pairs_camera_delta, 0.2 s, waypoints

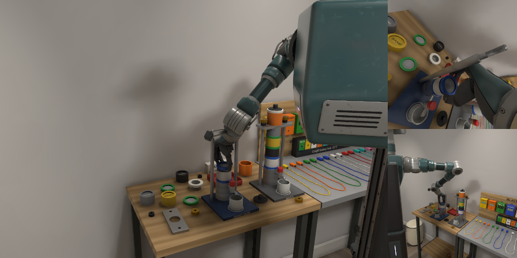R 114 130 1102, 17 92 35, -44 -25 86, 51, tips 15 13 124, 24 79 125, 6 79 125, -10 42 56, -22 42 51. Base. Camera 595, -1 -96 -29

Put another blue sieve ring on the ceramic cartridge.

position x=-1 y=+5 z=+1 rotation rx=+0.0 ry=-0.2 rz=+0.5 grip=-15 thumb thumb_x=+1 thumb_y=+24 thumb_z=-4 index index_x=-2 index_y=-13 index_z=-2 middle middle_x=+0 middle_y=-13 middle_z=-3 ring ring_x=+0 ring_y=+0 ring_z=+0 little little_x=+1 little_y=-1 little_z=+1 | base forward=+0 left=+0 turn_left=+0.0
